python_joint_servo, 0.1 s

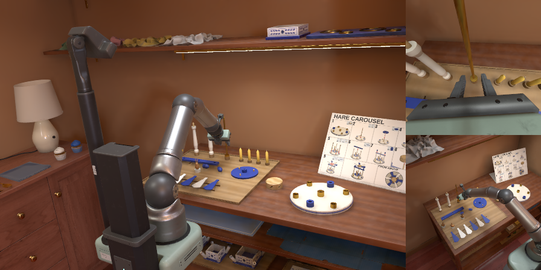R joints -16 51 -1 73 -13 10 17, 812 190 894, 70 13 -71, 18 -98 0, 36. Torso joints 469. Camera -850 -786 1594, 79 53 -32, 52 -85 -10
arm.servo_j([-0.271, 0.898, -0.025, 1.283, -0.227, 0.183, 0.291])
arm.gripper.move(0.036)
torso.move(0.469)

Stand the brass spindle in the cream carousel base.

arm.servo_j([-0.271, 0.914, -0.024, 1.262, -0.226, 0.188, 0.290])
